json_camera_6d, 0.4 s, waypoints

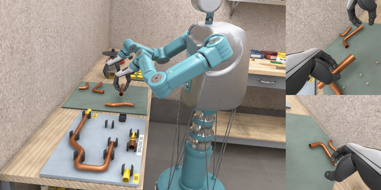R -195 -118 1722, -8 92 37, -99 -2 -15, 37, tips 15 21 124, 24 73 125, 6 73 126. L -117 -36 1535, -8 93 37, 100 8 2, 16, tips 15 -30 124, 24 -61 125, 6 -61 125. Base. Camera 634, 8 -93 -37
{"right": {"position": [-0.195, -0.118, 1.722], "rotation": [0.127, 0.381, -0.916, -0.989, -0.021, -0.146], "gripper": 0.037, "thumb": [0.015, 0.021, 0.124], "index": [0.024, 0.073, 0.125], "middle": [0.006, 0.073, 0.126]}, "left": {"position": [-0.117, -0.036, 1.535], "rotation": [0.010, -0.371, 0.929, 0.997, 0.080, 0.022], "gripper": 0.016, "thumb": [0.015, -0.030, 0.124], "index": [0.024, -0.061, 0.125], "middle": [0.006, -0.061, 0.125]}, "base": [0.000, 0.000, 0.000]}

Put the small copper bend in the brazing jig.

{"right": {"position": [-0.194, -0.118, 1.722], "rotation": [0.119, 0.379, -0.918, -0.989, -0.033, -0.142], "gripper": 0.037, "thumb": [0.015, 0.021, 0.124], "index": [0.024, 0.073, 0.125], "middle": [0.006, 0.073, 0.126]}, "left": {"position": [-0.117, -0.037, 1.535], "rotation": [0.010, -0.370, 0.929, 0.997, 0.080, 0.022], "gripper": 0.002, "thumb": [0.017, -0.051, 0.116], "index": [0.022, -0.049, 0.121], "middle": [0.006, -0.051, 0.120]}, "base": [0.018, 0.009, 0.068]}
